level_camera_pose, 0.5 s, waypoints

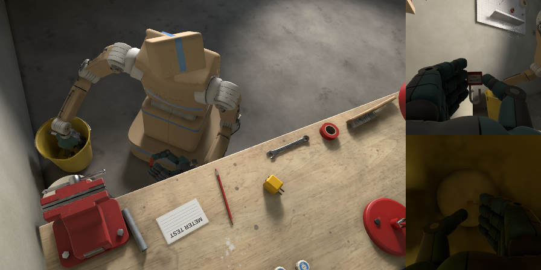R -575 1629 789, 0 100 -1, 23 1 97, 26, tips 0 -27 180, 43 24 183, 14 24 183, -14 24 183, -43 24 183. L -59 1218 536, -93 -38 -2, -3 0 100, 32, tips 0 34 180, 43 -25 183, 14 -25 183, -14 -25 183, -43 -25 183. Camera 1707, 11 86 50, 99 -13 0
R356907447500600499523501597026t500500500i500500500m500500500r500500500l500500500 L485804384407462498497500600032t500500500i500500500m500500500r500500500l500500500

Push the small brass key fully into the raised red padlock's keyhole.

R356920445500600499525500597026l500501500 L485804384407462498497500600017t500476493i500511497m500513495r500514495l500511497
